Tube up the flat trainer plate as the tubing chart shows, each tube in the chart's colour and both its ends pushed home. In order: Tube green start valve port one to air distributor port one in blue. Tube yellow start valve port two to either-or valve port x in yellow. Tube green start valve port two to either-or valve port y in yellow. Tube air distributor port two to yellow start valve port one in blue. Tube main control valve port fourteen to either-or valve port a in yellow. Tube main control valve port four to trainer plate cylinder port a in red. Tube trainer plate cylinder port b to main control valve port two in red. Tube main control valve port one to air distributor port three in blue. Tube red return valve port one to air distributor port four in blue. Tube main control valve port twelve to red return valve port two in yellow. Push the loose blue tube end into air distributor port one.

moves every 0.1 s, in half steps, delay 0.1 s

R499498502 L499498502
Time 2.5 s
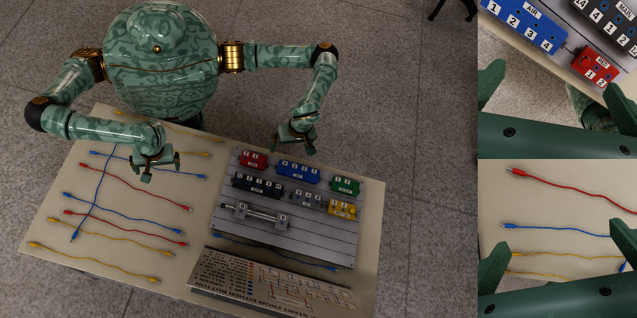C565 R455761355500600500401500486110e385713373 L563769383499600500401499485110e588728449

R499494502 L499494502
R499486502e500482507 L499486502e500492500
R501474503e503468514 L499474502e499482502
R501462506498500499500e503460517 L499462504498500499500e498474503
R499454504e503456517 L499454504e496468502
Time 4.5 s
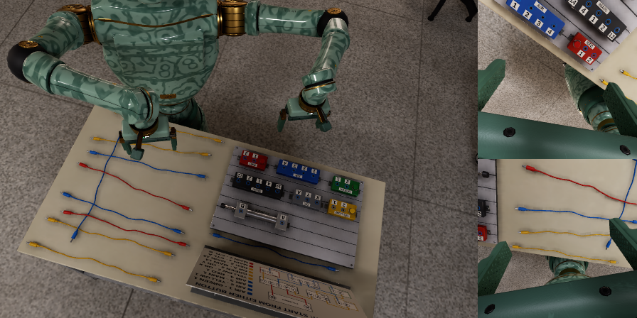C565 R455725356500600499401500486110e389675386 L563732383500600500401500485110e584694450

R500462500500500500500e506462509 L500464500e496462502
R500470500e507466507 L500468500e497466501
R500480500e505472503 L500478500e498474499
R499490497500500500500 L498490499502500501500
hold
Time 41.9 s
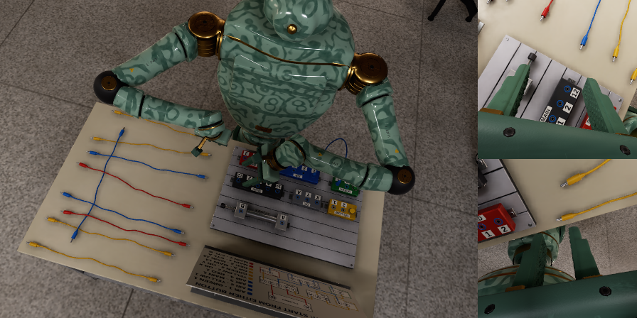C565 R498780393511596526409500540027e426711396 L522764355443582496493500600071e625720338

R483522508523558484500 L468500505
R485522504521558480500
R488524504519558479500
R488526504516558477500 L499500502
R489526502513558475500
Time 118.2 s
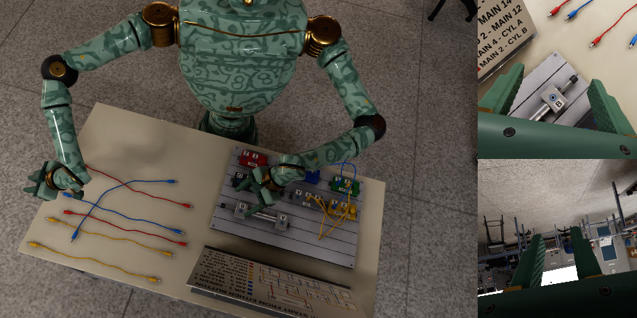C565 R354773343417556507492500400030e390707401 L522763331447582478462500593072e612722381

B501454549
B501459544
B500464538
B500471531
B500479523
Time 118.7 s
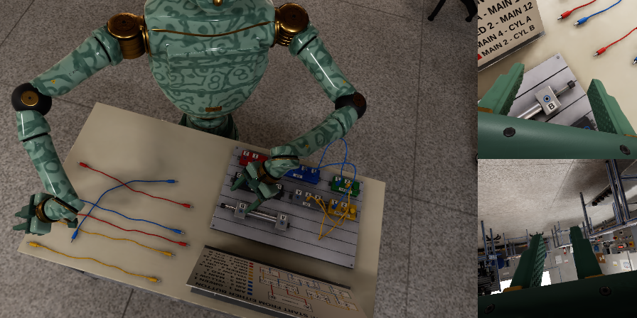C565 R353773315417556492510500401030e378707379 L520763333451582469446500584072e600722398

B500487513
hold
hold
hold
hold
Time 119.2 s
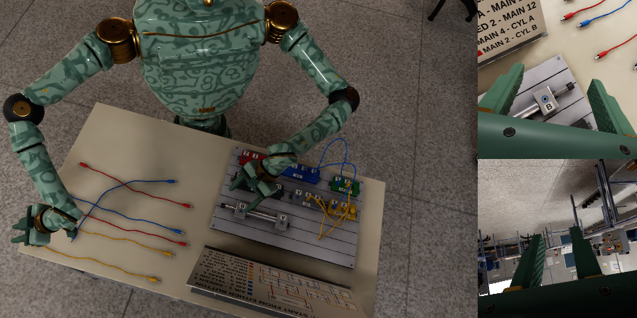C565 R354773307418556488515500401030e375707372 L520763333453582467443500582072e597722402

hold
R497522501
R497546501
R497570501499500497500 L499500502
R499586502 L497500501
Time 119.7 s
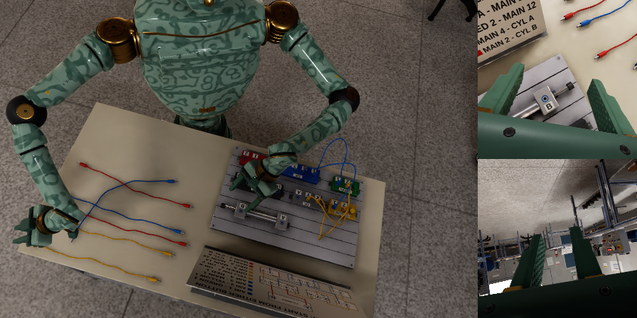C565 R353780307418556488514500401030e378711371 L520763334453582467443500582072e597722402

R499586502 L497500501
R501578503499500497500
R501560503
R502540501 L499500502
R502520501
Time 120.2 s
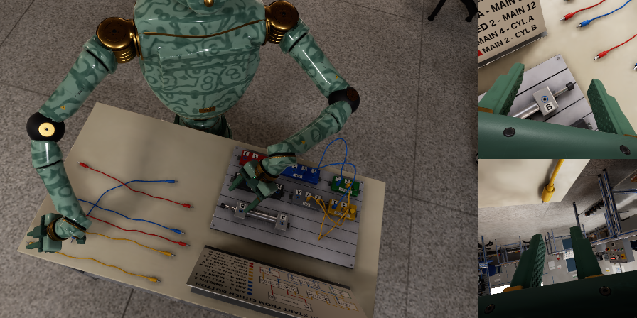C565 R353799307419557488514500401030e385722368 L520763333453582467443500582072e596722402

hold
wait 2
R500498500
hold
R498498499
hold
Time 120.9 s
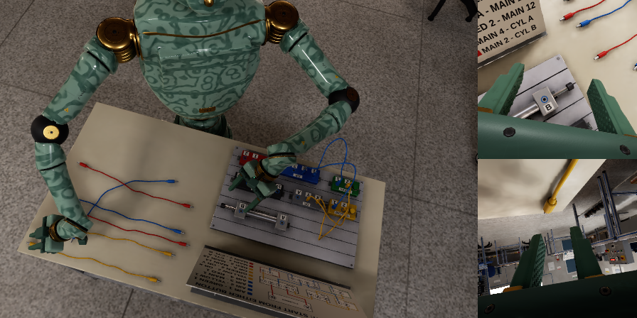C565 R353802307419557488514500401030e386723368 L520763334453582467443500582072e596722402

hold
hold
R494512501500500500505
R489528502
R491538503502498501500
R493542503
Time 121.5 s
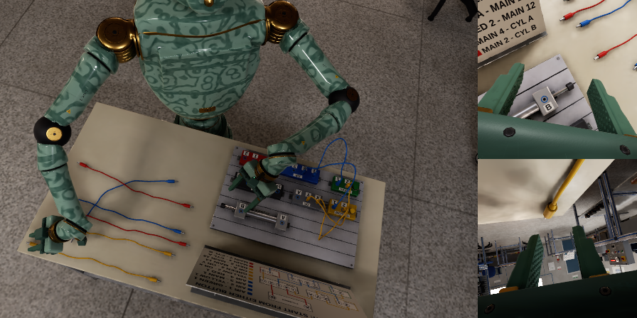C565 R351806307419557488515500401035e389728367 L520763334453582467443500582072e596722402

R496532502
R499518502
R499508502
R500504500499500497466
hold
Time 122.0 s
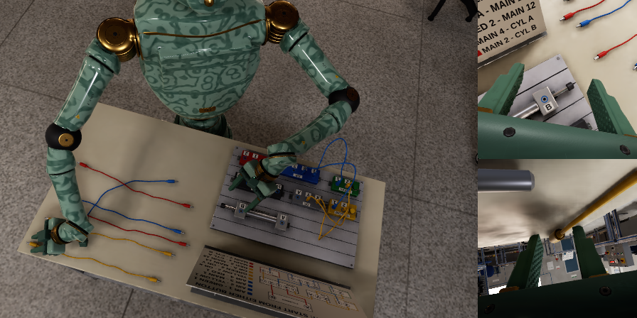C565 R351812307419557488515500401035e392732367 L520763334453582467443500582072e596722402

hold
hold
R500502500
R508486506e487476498
R521464512501502496500
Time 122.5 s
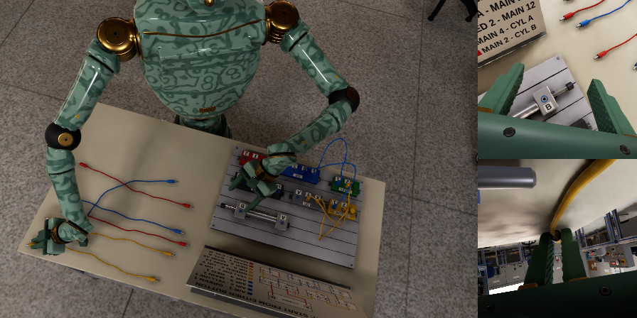C565 R351811308419558488515500401011e391729367 L520763334453582467443500582072e596722402

R540442523502512487500
R563430531501524477500
R583428538501530474500
R597432539503532475500
R603436541501530477500e493452495
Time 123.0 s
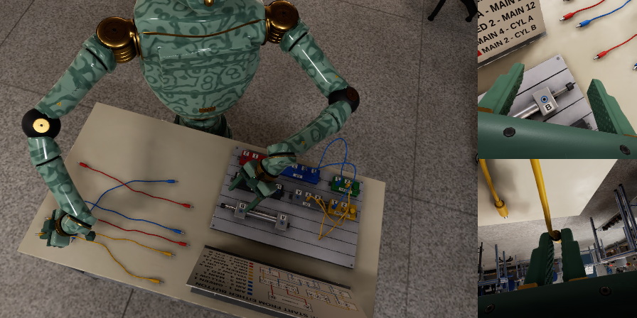C565 R365797314428569498501499400011e382717369 L520763334453582467443500582072e596722402

R607438542500528478500e500452493
R609442543499528480500e506458492
R609444543499526480500
R612446542496524481500
R613448541495524482500
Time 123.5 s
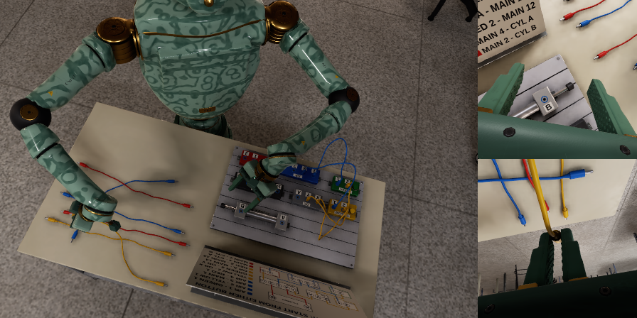C565 R397780327448584514473499404011e382703367 L520763333453582467443500582072e596722402

R613448541495524482500
R613446541495524482500
R610446541494524481500
R611446540494526481500
R611444537491526482500
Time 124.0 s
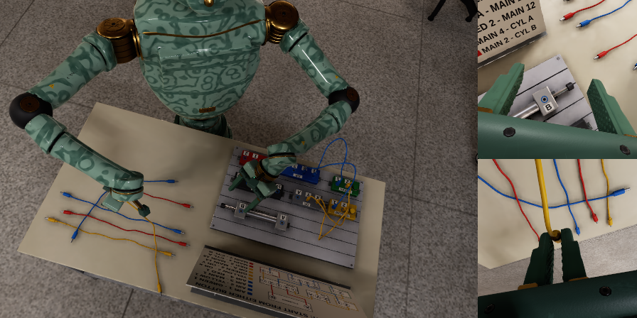C565 R428766338466593517453499412011e389692364 L520763333453582467443500582072e596722402

R609442536490524483500 L498498503
R604442535490524483500 L485500511
R599440532488526482500 L469502525
R593436527486528481500 L450508538
R587432525484528481500 L438518548
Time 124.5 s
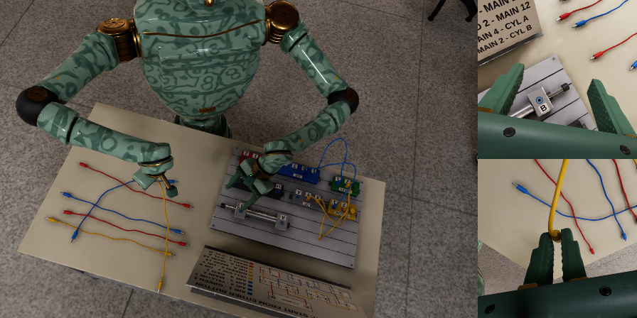C565 R457751347485598513433500426011e398681362 L515764337453582467443500582072e595723401

R575428518482528483500 L437534549
R563424511481530485500 L442548545
R540420501480532484500 L454564536
R518416491479530485500 L465574527
R494420481484518491500 L476572517498498499500
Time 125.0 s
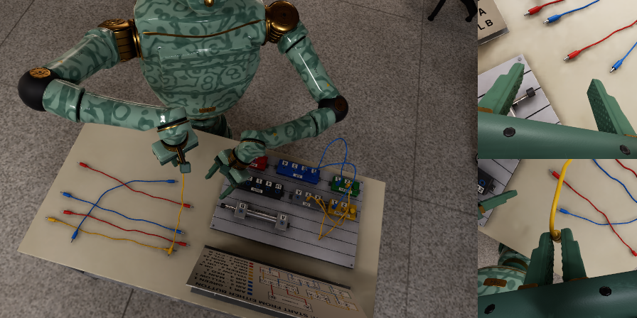C565 R473732350501600498416500446011e402669365 L500775347453582467443500582072e589730399

R475430476491506496500 L486564510
R468446476 L494552505500500500500
R470462480 L499536502
R481480489 L502516501
L502504501
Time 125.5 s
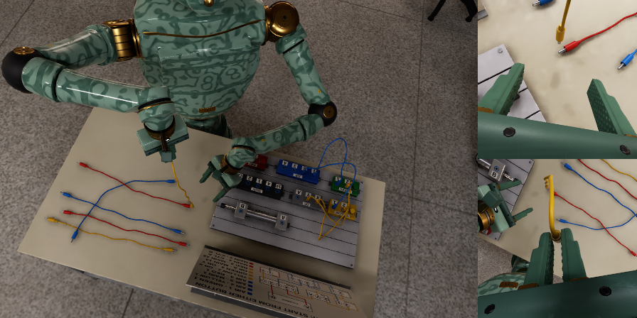C565 R467714344506599490412500453011e395663372 L497792350454582467442501582072e585740402

hold
hold
hold
hold
hold
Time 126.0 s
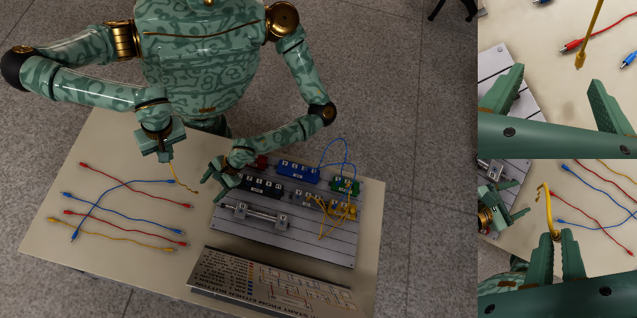C565 R467714344505599490412500453011e395663372 L497792350454582467442501582072e585741402

R501500503
hold
hold
hold
hold
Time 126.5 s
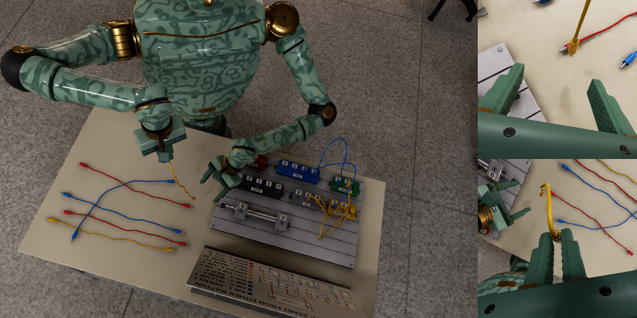C565 R467714344505599490412500453011e395663372 L497792350454582467442501582072e585741402

hold
hold
hold
hold
hold
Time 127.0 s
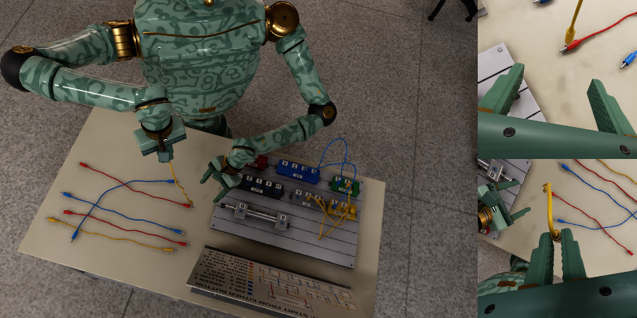C565 R467714344505599490412500453011e395663372 L497792350454582467442501582072e585741402

hold
hold
hold
hold
hold
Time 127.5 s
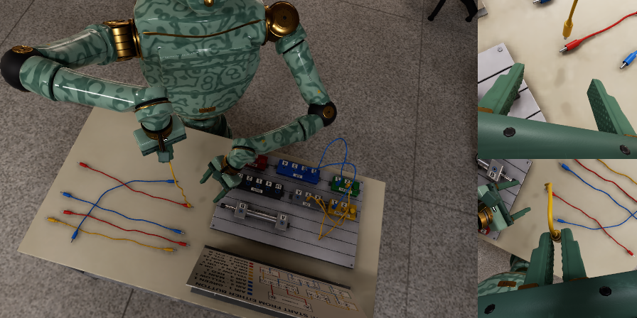C565 R467714344505599490412500453011e395663372 L497792350454582467442501582072e585741402

hold
hold
hold
hold
hold
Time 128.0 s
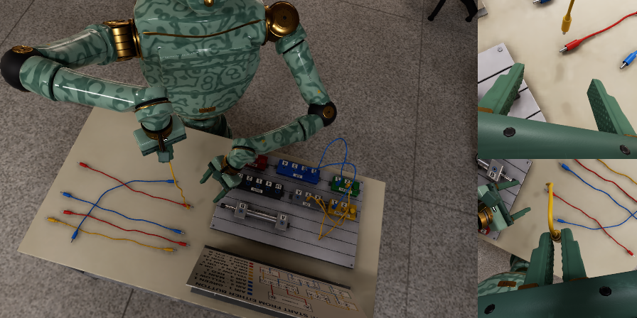C565 R467714344505599490412500453011e395663372 L497792350454582467442501582072e585741402

hold
hold
hold
hold
hold
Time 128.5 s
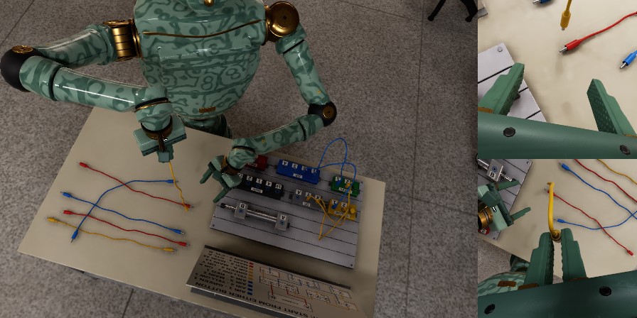C565 R467714344505599490412500453011e395663372 L497792350454582467442501582072e585741402

hold
hold
hold
hold
hold
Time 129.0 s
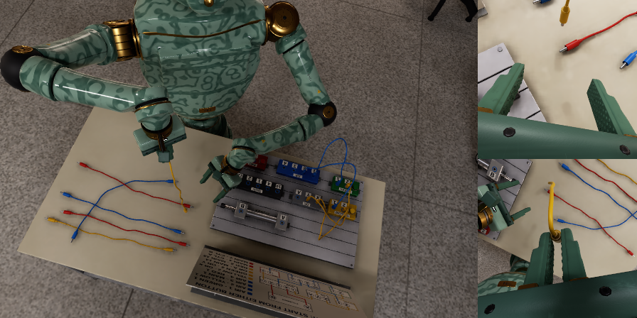C565 R467714344505599490412500453011e395663372 L497792350454582467442501582072e585741402

hold
hold
hold
hold
hold
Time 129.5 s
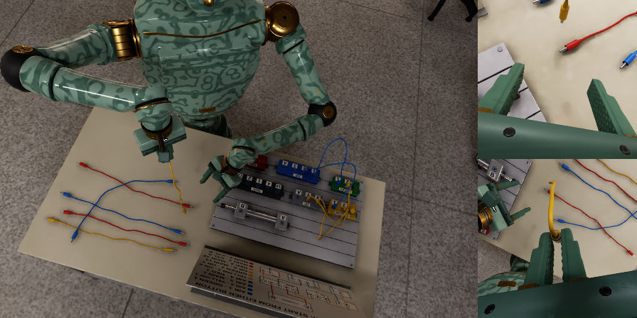C565 R467714344505599490412500453011e395663372 L497792350454582467442501582072e585741402

L482510488501500498516
L462522474
L446528463502500497500
L437530454503500495500
L434524455503500495500
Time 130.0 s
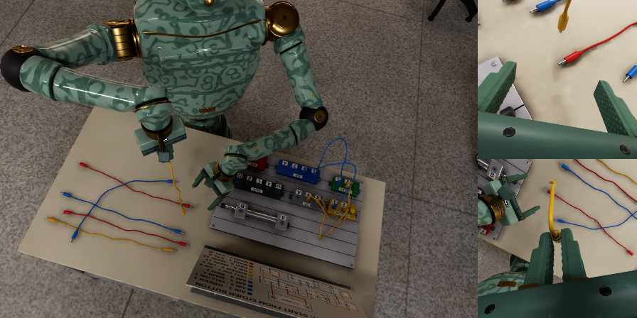C565 R467714344505599490412500453011e395663372 L489796344455583468442500582088e576742398

L441516459503500495462
L452508467502500494500
L467502477
L483500489
L495498497500500500500
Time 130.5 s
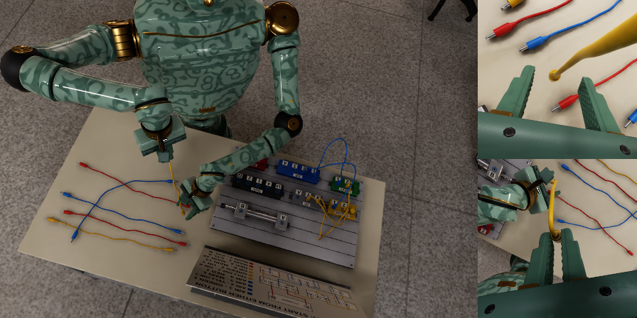C565 R467714344505599490412500453011e395663372 L475801334459586471443500582050e556742391

hold
hold
L502500497500500500482
L502500494500500500460
L501500496500500500467
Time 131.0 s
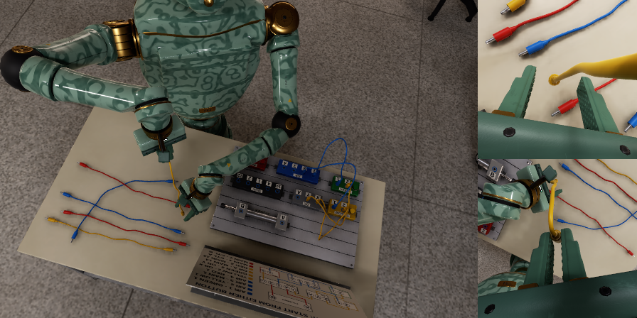C565 R467714344505599490412500453011e395663372 L475801333458586471443500582033e555741391

hold
hold
R502500501498500499500 L502494501
R503508502497498498500 L503472502
R508518503495496497500 L511448502499504502500
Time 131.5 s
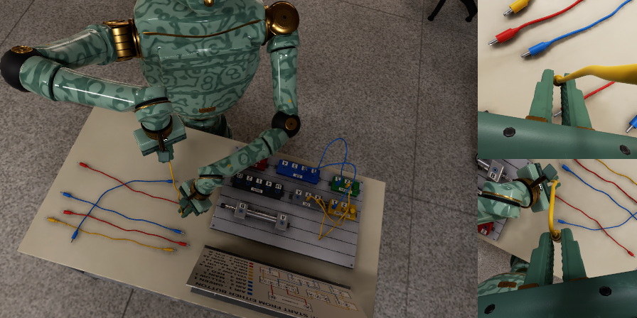C565 R467715344506599489412500453011e395663372 L475800332458586471443500582010e554741391

R524530504492490494500 L528424505500518500500
R542542507490482493500 L548408508500534500500
R560548507488478492500 L570410511500540500500
R576548509487478491500 L587420514500542500500
R589548512490478490500 L598434516502542501500
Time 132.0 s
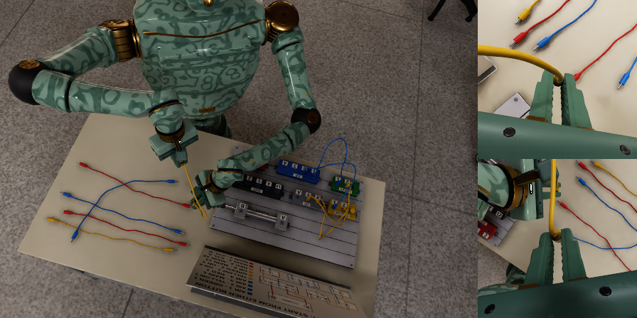C565 R480727346514597481421500439011e401670365 L490776335452586483468501595010e573729390

R595550514490478490500 L606444519502540501500
R597552513490480490500 L612456521502538501500
R602552514492480490500 L616466519500536500500
R605556513492480490500 L618476518500536500500
R605558513491480489500 L620484519502536501500
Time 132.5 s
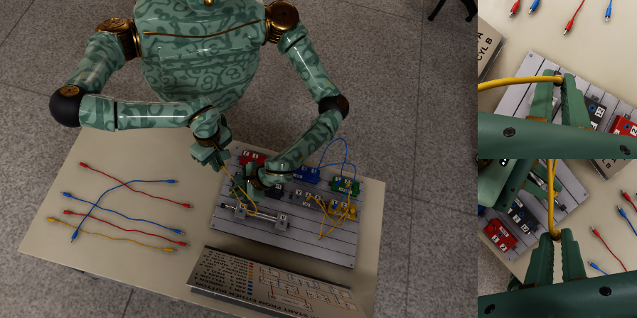C565 R505740349524594478433500426011e418676358 L518765340448585499500501600010e588724396

R605560513492480487500 L621494522502536501500
R605562513493480488500 L619502521502536501500
R603568512493480488500 L615512520502536501500
R600572513492480487500 L611522518500538500500
R593578513492480487500 L606536519501538498500
